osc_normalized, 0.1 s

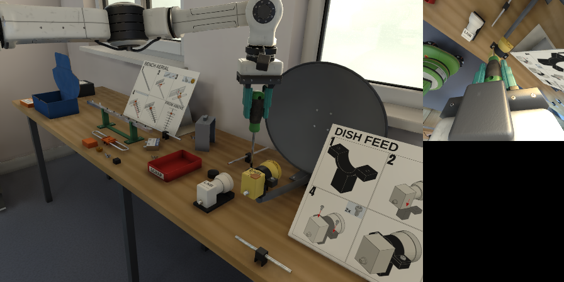R 804 -428 296, 0 0 -100, 68 -73 0, 33. Base. Camera 169 -772 526, 74 55 -39, 61 -79 2

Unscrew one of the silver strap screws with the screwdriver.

[0.002, -0.003, 0.001, -0.003, 0.006, 0.352, 1.00, 0.000, 0.000, 0.000]
